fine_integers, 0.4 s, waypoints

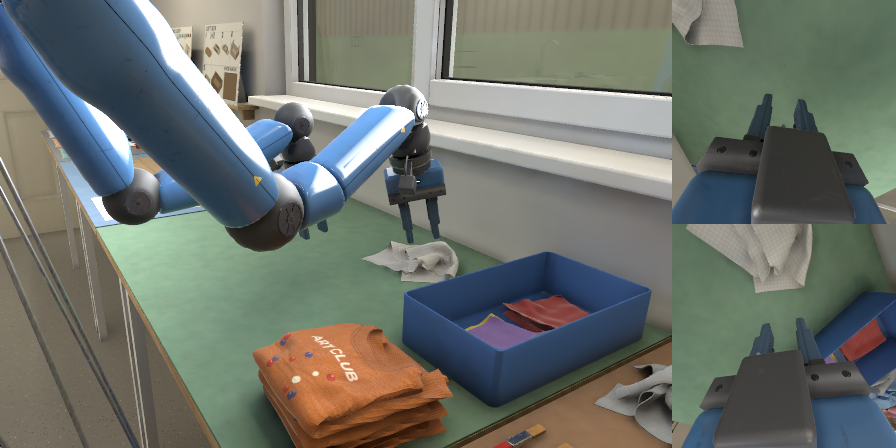R 647 -50 899, 26 1 -97, 80 -56 21, 34. L 564 188 851, 18 0 -98, -98 0 -18, 34. Base. Camera 38 -713 1209, 52 80 -32, 84 -54 0
64690,-4987,89857,26570,14095,3533,3437,56389,18777,85088,-21272,21333,-1918,3356,0,0,0

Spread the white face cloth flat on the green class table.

59925,-7181,87742,22281,19867,2313,3437,60320,14419,83741,-21613,21703,-1270,3356,-4,2,-3
